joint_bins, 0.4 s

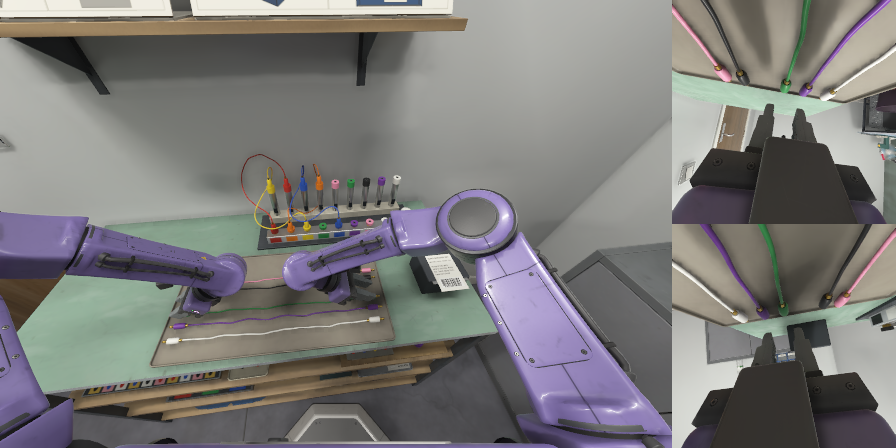R joints 107 -4 55 92 -34 -130 37, 422 -85 64, 10 -76 -64, 99 13 1, 28. L joints 131 37 19 125 -64 -105 20, 377 396 63, -7 76 -64, -100 -10 -1, 28. Torso joints 732. Base. Head 0 46. Camera 130 0 620, 70 0 -72, 0 -100 0

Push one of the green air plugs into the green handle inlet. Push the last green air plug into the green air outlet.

118 130 124 121 119 132 125 69 117 130 126 122 116 133 125 70 128 128 128 128 128 128
